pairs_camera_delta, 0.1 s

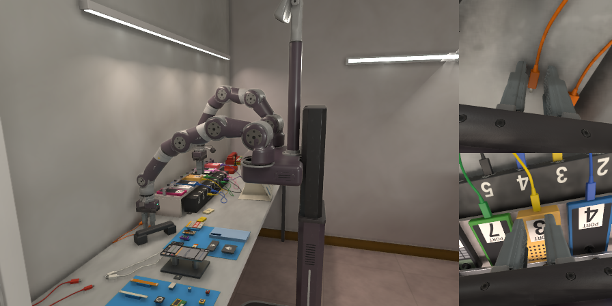R -167 106 1711, 1 98 20, -29 20 -94, 25. L -372 336 1368, 1 98 20, -99 -2 17, 24. Base. Camera 1408, -1 -98 -20

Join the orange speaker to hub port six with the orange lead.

R: position x=+0 y=+0 z=+0 | L: position x=+0 y=+2 z=+0 grip=-24 | base forward=+0 left=+0 turn_left=+0.0
